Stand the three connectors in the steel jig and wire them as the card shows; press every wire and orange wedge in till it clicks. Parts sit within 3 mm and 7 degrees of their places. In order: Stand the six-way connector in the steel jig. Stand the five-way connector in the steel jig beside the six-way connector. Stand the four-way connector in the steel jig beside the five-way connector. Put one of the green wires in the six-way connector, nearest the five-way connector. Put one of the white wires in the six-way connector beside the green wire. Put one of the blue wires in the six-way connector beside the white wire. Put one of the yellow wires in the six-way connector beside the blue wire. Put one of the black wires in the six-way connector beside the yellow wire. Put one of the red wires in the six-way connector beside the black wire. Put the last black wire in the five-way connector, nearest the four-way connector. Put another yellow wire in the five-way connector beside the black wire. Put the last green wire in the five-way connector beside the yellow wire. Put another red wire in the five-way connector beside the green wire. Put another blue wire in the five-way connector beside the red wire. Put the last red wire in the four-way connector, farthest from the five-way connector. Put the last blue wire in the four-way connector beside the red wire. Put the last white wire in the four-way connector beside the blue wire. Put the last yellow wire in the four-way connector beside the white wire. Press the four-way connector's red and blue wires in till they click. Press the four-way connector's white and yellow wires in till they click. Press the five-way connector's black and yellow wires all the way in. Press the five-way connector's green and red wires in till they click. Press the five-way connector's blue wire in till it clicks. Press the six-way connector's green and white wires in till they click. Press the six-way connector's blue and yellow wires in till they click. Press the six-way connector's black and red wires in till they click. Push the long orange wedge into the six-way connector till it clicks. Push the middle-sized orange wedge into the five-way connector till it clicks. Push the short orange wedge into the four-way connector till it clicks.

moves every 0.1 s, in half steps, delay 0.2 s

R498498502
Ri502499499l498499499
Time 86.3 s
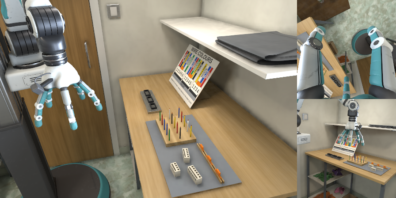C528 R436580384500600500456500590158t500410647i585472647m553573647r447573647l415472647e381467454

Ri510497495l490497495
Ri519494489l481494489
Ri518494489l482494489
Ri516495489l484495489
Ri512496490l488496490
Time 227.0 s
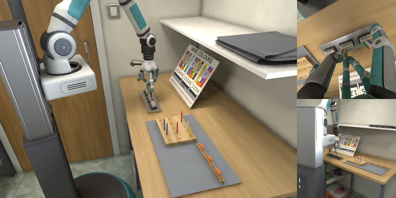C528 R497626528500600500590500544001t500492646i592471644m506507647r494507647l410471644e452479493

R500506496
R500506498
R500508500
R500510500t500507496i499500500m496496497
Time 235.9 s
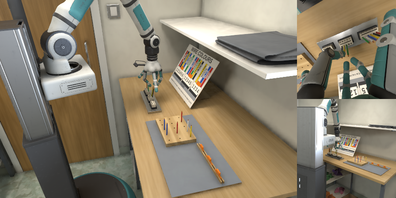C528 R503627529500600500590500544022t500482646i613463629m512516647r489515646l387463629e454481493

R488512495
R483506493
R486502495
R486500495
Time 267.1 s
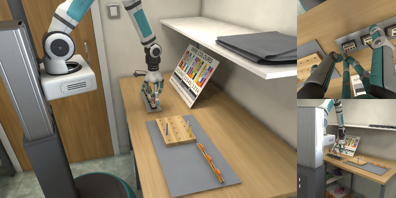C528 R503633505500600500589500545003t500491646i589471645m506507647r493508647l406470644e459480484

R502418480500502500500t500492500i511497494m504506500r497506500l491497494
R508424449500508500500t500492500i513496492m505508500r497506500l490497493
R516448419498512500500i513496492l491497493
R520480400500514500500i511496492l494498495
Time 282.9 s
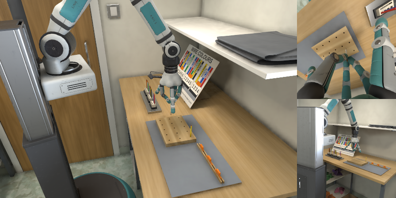C528 R520622470501600499595500532001t500493646i600467640m506508647r495506647l400467640e461477463

R433492586500486500500i494502503r506492494l503501502
R430492584500488500500i495501503l504501502
R436492581i499500500l504501502
R448496578502496502500i499501501
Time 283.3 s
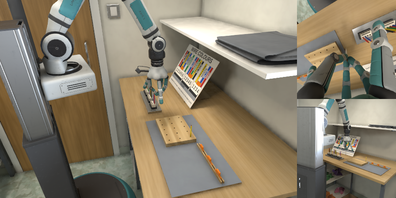C528 R506620488501600499590500543001t500493646i595469643m506508646r495506647l402468641e453473471

R476514574t500507496l504501502
R505528568i498501501l504502502
R518526549i499500500
R516516529
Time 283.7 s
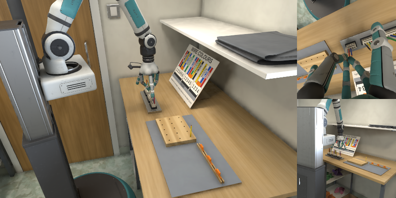C528 R497622505500600499589500545001t500493646i594470644m506508646r495506647l406469643e448472479

R509506509i499500500l503501501
hold
Ri497501501
R500500498
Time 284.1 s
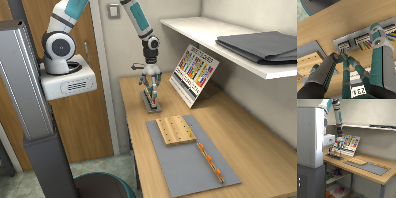C528 R500625511500600499589500545001t500493646i592470644m506508646r495506647l410471645e453476484

hold
hold
hold
hold
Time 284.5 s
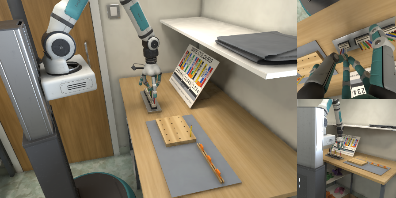C528 R500625511500600500589500545001t500493646i589471645m506508646r495506647l411471645e453476484

hold
hold
R500498496
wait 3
R502502494
R505506492
R506508494
R502506496
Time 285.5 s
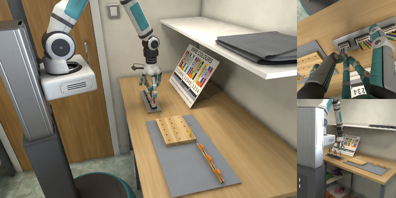C528 R501625511500600500589500545001t500493646i589471645m506508646r495506647l411471645e453476484

R500506498
R498506498
R498506498
R498506498
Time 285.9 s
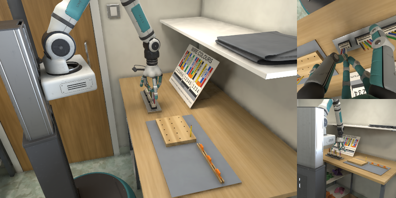C528 R501627510500600500589500545001t500493646i589471645m506508646r495506647l411471645e455478485

R500508496
R502510496
R502512496
R500512496
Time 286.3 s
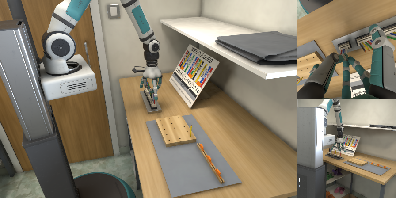C528 R501629510500600500589500545001t500493646i589471645m506508646r495506647l411471645e456479485

R500510496
R500508496
hold
hold
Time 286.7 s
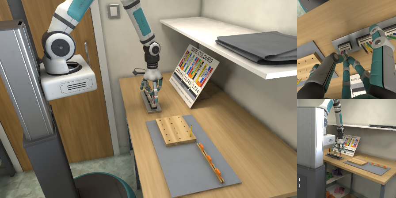C528 R502632510500600500589500545001t500493646i589471645m506508646r495506647l411471645e458480486

hold
R498500498t500504498m498496498r503496497
R498502498t500501500m500499500r500499500
Rt500499500m500501500r500501500
R500498498m501501500r500501500
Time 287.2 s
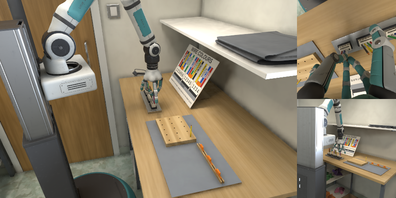C528 R502633510500600500589500545001t500493646i589471645m506508646r495506647l411471645e458481486

R500486496t500499499r500501499
R500472496t500499499m501501499r499501499
R505454486t500494499i502499499m503504499r497504499l498499499
R512444471500502500500t500491500i512496494m505507500r495507500l488496494
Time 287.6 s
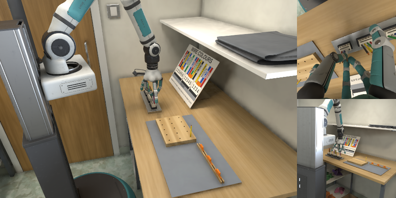C528 R502632510500600500589500545004t500491647i589471645m507509647r494508648l411471645e458480486

R526458448500504500500t500491501i513496492r495507500l484495491
R538482427500506500500i516495490m502504501
R545494414500508500500i513496490l488496491
R547496408500510500500i510497492l490497492
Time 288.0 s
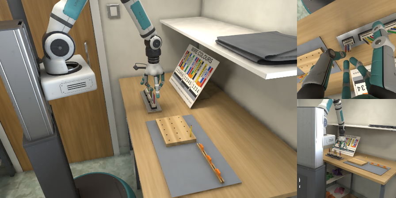C528 R504622504500600500590500544018t500483646i598468641m511514646r490513647l402468641e453475480

R547496406500512500500i505498495l492497493
R549498406500512498500i504499496
R547498406498512498500i504499496
R547496406498514500500
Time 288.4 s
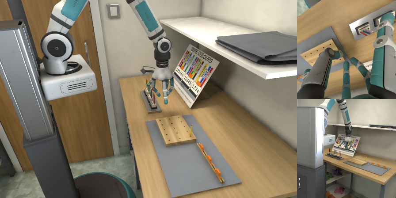C528 R515622485500600501593500537022t500481647i609465633m511516647r488515647l389464631e458476471

R547496408500514500500
R547498408500512500500
R547498408498510500500
R547496408498510498500
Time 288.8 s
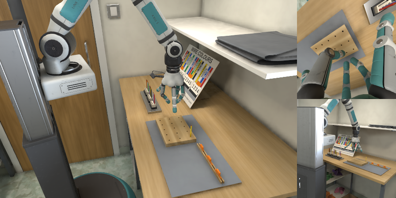C528 R525621465500600501596500528022t500481647i609465633m511516647r488515647l388463629e463478461

R547496410498508498500
R542500416
R535514433500502500500
R524532452
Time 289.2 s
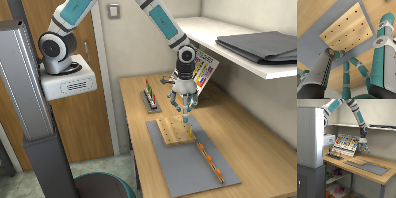C528 R536621445500600501598500521022t500481647i609465633m511516647r488515647l388463629e467483452

R512548473
R501556492498500498500
R496546500
R496532502
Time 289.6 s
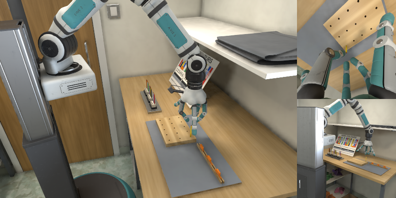C528 R542627434499600501598500520022t500481647i609465633m511516647r488515647l388463629e474490446

R498514500
R498504500
hold
hold
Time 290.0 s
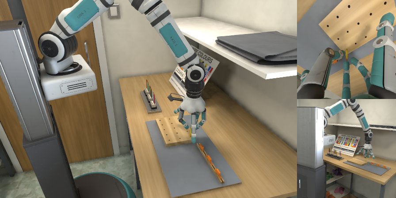C528 R542635434500600500598500520022t500481647i609465633m511516647r488515647l388463629e477495446

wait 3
R498498502
hold
R498498502
hold
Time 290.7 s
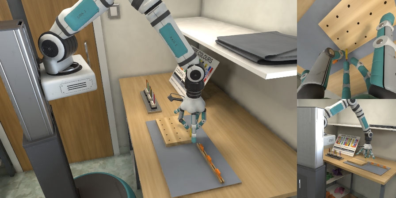C528 R542635435500600500598500520022t500481647i609465633m511516647r488515647l388463629e477495446

hold
R498500500t500502500m499498500r501499500
Rt500505500m497496500r503496500
R498500500t500505500m497496500
Rt500506500m497495500r503496500
Rt500506500m497495500r504496500
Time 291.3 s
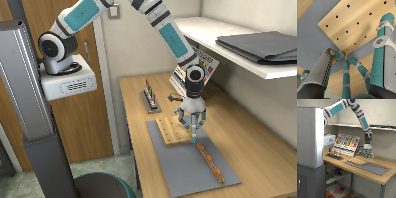C528 R542636435500600500598500520017t500484647i609465633m510514647r490514647l388463629e477495446

Rt500506500m497495500r504496500
Rt500506500m496495500r504495500
R496496500t500506499m495494501r504495499
R496484500t500503499m495494501r505494501
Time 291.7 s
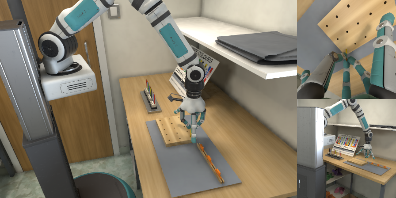C528 R542636435500600500598500520006t500491647i609465633m507509648r493510647l388463629e477495446

R496468502t500504497m497496496r503496497
R493448509t500507495i501499499m495494493r504494494l504501504
R484436521t500511493i498500502m494493491r506492491l506502505
R468450547500496500500t500510494i495501504m494494494r505493494l506502505
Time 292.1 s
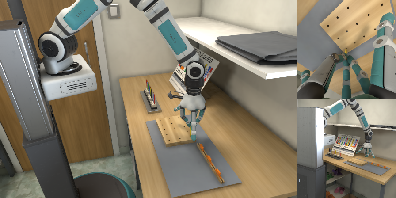C528 R541631435500600500598500520001t500491648i609465633m505506649r494507649l388463629e476493446

R451474570500492500500i494502505l506502505
R440488583500490500500i494502504l506502505
R437490589500490500500t500508496i496502503l506502505
R437492591500488502500i497501502l506502504
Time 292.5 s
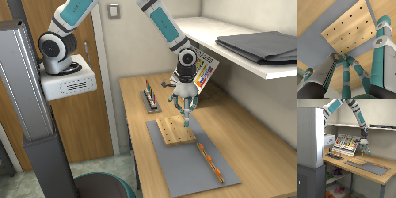C528 R534623446501600500597500524001t500493646i604466637m505506647r494508647l394465635e468484452

R437492589502486502500i495502503l505502504
R437492589502486500500
R437492589502486500500i495501503r506492494l504501503
R435494589500486502500i495501503l501500500
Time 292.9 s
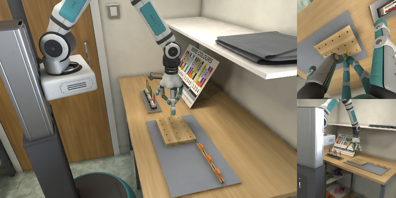C528 R520621466500600500594500533001t500493647i599468640m505507647r494508647l400468640e461477461

R437492589500488500500
R437492589502490500500
R439492589502492502500
R445496587502494502500
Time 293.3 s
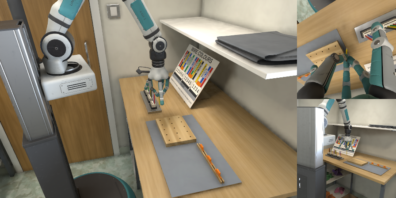C528 R507620486501600499591500542001t500493647i593469644m505507647r494508647l405469643e453473470

R454502584
R484514577
R511526567
R520526545
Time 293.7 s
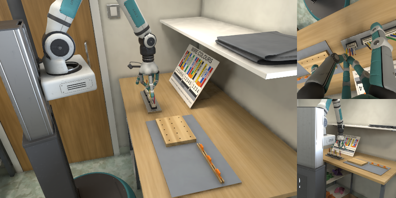C528 R496620505500600500589500545001t500493647i593469644m505507647r494508647l406469644e447471478

R516518523
R507506508
hold
hold
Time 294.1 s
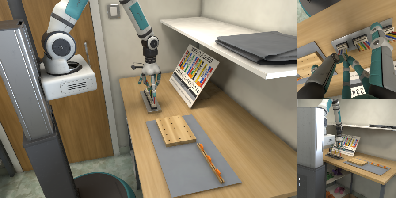C528 R500625514500600500589500545001t500493647i593469644m505507647r494508647l406469644e452476485

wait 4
R500498496
hold
R500498496
hold
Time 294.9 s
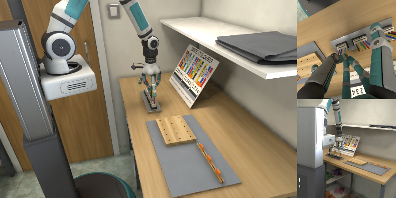C528 R500625514500600500589500545001t500493647i593469644m505507647r494508647l406469644e453476485

hold
R504502494498500498500
R507506491496500498500
R506508494
R502508496498500500500
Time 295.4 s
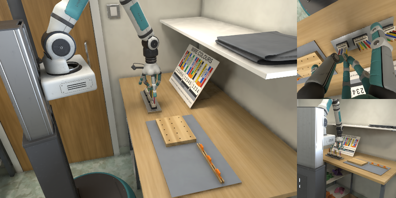C528 R501625513501600499589500545001t500493647i593469644m505507647r494508647l406469644e453477485

R500506498
R498506498
R498506498
R498506498
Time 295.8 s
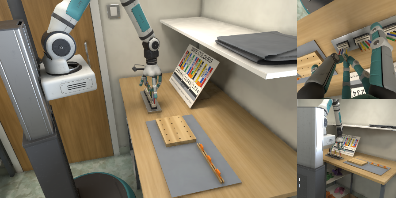C528 R501627513500600498589501545001t500493647i593469644m505507647r494508647l406469644e454478486

R500508498
R502510498502500500500
R502512498504500500500
R500512496
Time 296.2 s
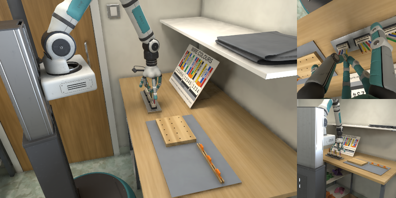C528 R501629513500600498589501545001t500493647i593469644m505507647r494508647l406469644e456479487

R498510496502500500500
R500508498
R500504498
hold
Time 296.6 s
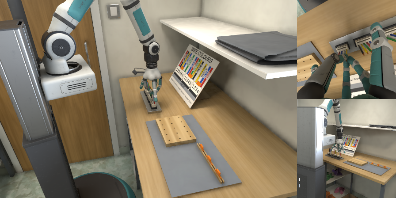C528 R501632512500600500589500545001t500493647i593469644m505507647r494508647l406469644e457480487

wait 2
Rt499501499i501500499m497498498r503497498l493498496
Rt499474508i506498496m514522507r485521507l490497493
Rt500433505i513496490m541557503r459557503l489497492
Rt500402487i518495487m554575492r442579488l487496489
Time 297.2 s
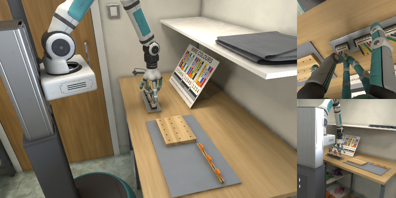C528 R501632512500600500589500545002t500492647i593470644m506507647r494508647l405469643e458481488

Rt500417476i515495488m550568480r449570477
Rt500450475m531542478r469543475l491497492
Rt500480485r486519483
Rt500492493m508510489l494498494
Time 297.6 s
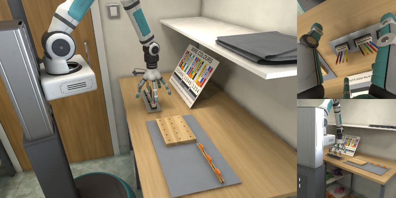C528 R501633512500600500589500545158t500395637i610464631m558581643r439584640l396466637e458481488

Ri501500499l494498494
Rl494498494
R498506494500504502500l494498494
R497514488500510504500l494498494
